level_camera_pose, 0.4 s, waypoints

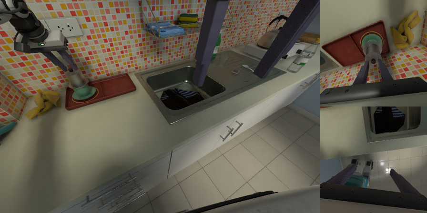R 140 117 202, 0 100 0, 98 0 20, 128. L -429 261 511, -10 90 41, -97 0 -25, 35. Base. Head -12 46. Camera 431, 0 72 70, 100 0 0
R535529300500600500598500520128 L393565378490590541403500475035 B500500500 E500500

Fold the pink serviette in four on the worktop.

L393560375
